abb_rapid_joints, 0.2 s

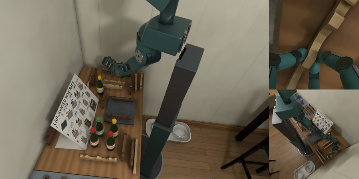R joints 31 34 45 -52 -53 -105, 497 -357 26, 3 -22 -98, -12 97 -22, 6, tips 0 -21 152, 5 3 151, -5 3 151. Torso joints 773. Base. Camera -125 669 1026, 25 -66 -71, -89 -44 10
MoveAbsJ [30.6,33.5,45.1,-51.7,-53.4,-104.6], vmax, fine, tool0;
g_MoveTo 5.7;
Set_thumb [0.0,-21.0,152.3];
Set_index [5.3,3.1,151.0];
Set_middle [-5.4,3.1,150.8];
Set_torso [772.9];
Set_base [0.0,0.0,0.0];

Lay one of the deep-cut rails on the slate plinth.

MoveAbsJ [30.6,32.9,47.6,-50.6,-54.6,-106.4], vmax, fine, tool0;
g_MoveTo 37.8;
Set_thumb [0.0,13.4,130.3];
Set_index [-29.1,-16.6,114.5];
Set_middle [29.0,-16.5,114.2];
